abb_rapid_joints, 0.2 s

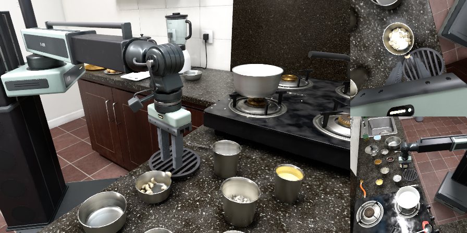R joints 50 249 0 -90 -86, 546 -587 64, 0 0 -100, -59 81 0, 38. Torso joints 660. Camera 527 -1128 429, 6 91 -41, 100 -9 -5
MoveAbsJ [49.8,248.7,0.0,-90.0,-85.7], vmax, fine, tool0;
g_MoveTo 38.0;
Set_torso [660.1];

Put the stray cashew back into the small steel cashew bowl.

MoveAbsJ [51.7,251.7,0.0,-90.0,-92.9], vmax, fine, tool0;
g_MoveTo 78.0;
